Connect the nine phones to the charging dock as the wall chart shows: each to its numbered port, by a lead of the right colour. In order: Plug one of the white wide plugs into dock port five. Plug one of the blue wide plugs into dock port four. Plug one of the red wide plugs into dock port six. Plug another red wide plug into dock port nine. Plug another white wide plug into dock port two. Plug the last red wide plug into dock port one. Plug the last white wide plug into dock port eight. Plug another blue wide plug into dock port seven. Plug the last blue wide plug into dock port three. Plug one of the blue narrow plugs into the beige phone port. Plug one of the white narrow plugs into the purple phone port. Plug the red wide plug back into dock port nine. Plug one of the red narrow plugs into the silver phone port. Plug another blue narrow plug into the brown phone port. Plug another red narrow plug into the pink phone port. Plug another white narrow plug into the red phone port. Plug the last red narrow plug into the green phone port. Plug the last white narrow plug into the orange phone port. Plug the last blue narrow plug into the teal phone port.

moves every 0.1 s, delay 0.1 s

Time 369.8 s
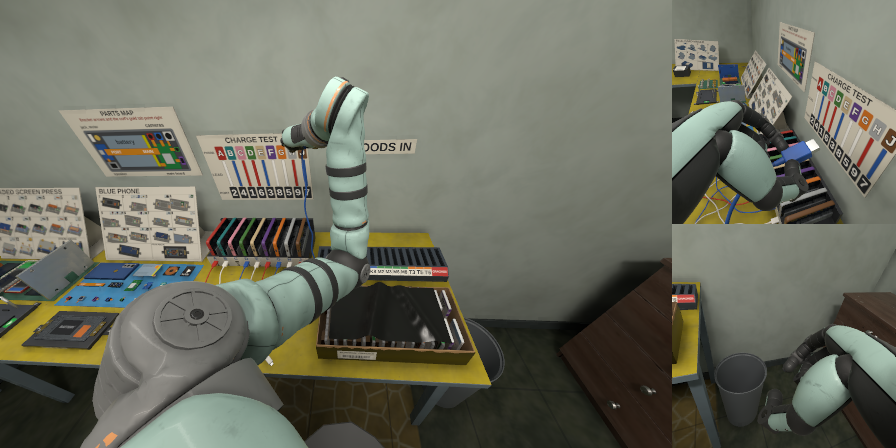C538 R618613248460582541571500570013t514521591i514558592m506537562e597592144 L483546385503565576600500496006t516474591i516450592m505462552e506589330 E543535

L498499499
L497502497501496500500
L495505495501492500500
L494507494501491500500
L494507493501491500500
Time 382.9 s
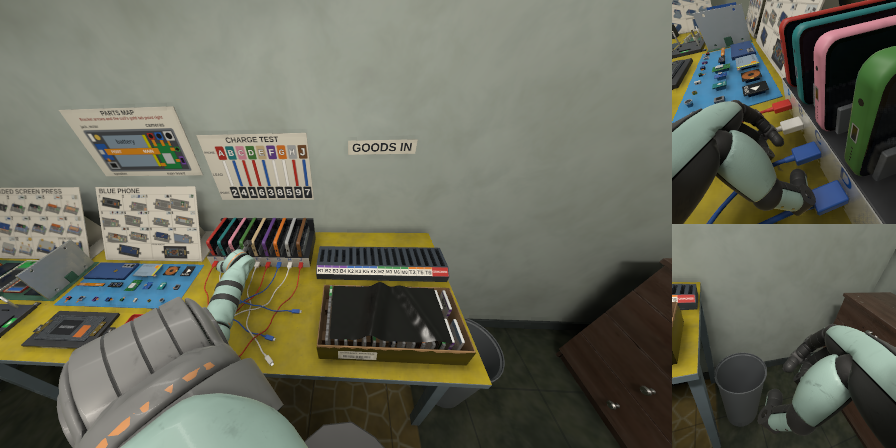C538 R618613248460582541571500570013t514521591i514558592m506537562e597592144 L402658395499582558600500501019t516483591i514441592m505463562e432623294 E543535

L526473478500512500500e493504471
L535476480500516500500e494503472
L539479483500518500500t500498500e495501475
L542483484500519500500e494500478
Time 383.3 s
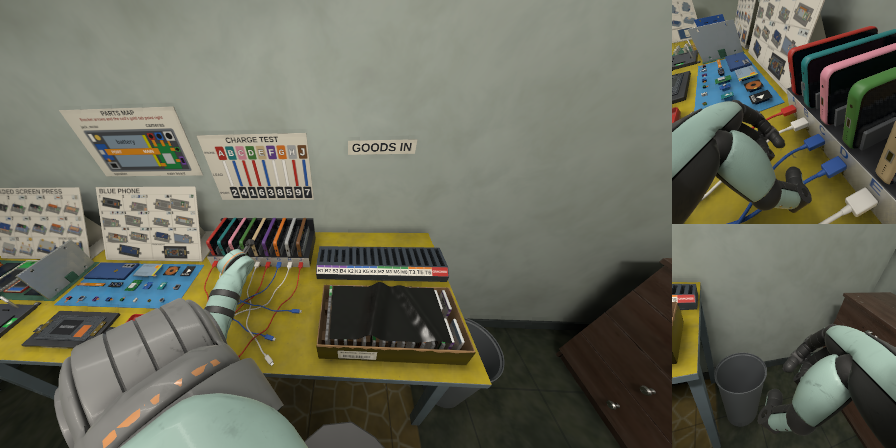C538 R618613248460582541571500570013t514521591i514558592m506537562e597592144 L415647386510581557599500483015t514480590i514442592m505463562e429625282 E543535

L543485485500520500500e493499481
L544486485500520500500e493499484
L545488485500519499500e494498487
L545490485499519499500e494497489
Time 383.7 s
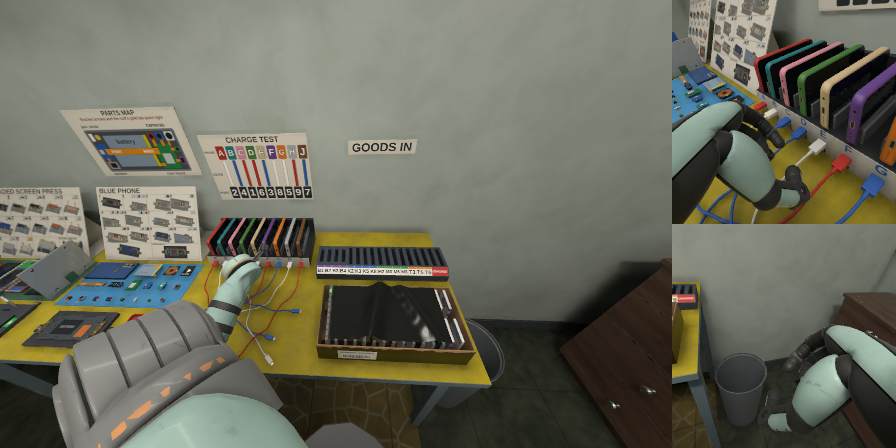C538 R618613248460582541571500570013t514521591i514558592m506537562e597592144 L432641380523581553591501459014t514479591i514442592m505463562e427625276 E543535

L545492485499520500500e494496491
L545494485500520500500e494497493
L545496485500519499500e494497496
L546497485500519499500e495497499
